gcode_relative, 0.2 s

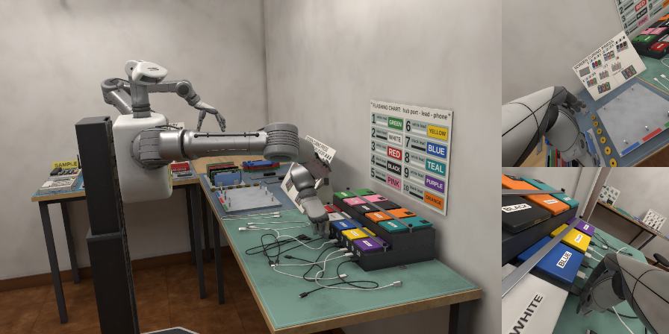R 632 -258 24, 15 4 -99, -8 -100 -5, 0, tips 19 44 123, 19 58 124, 7 48 69, -11 47 61. L 356 449 332, 0 0 -100, -100 0 0, 104, tips 9 10 133, 25 -112 135, 6 -113 135, -11 -113 131. Base. Camera 86 -1536 633, 22 95 -24, 97 -24 -5

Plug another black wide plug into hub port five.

T1 M100 (thumb) -1.5 -7.9 1.6
T1 M100 (index) -0.5 6.5 1.5
T1 M100 (middle) 0.1 -1.4 3.5
T1 M100 (ring) -0.1 -2.0 4.8
